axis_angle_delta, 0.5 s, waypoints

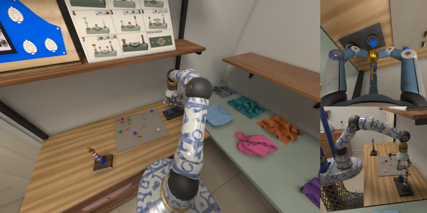R 545 -236 920, 0 0 -100, 78 62 0, 25, tips 0 -23 133, 17 9 133, -17 9 133. Base. Camera 14 115 1501, 65 -32 -69, -44 -90 0

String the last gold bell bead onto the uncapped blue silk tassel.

position: 0.0 0.0 -2.4; rotation: -0.52 -0.81 -0.27 0.1; gripper: 3.2; thumb: 0.0 -0.5 0.0; index: 0.5 0.3 0.0; middle: -0.4 0.3 0.0
base: 0.0 0.0 0.0
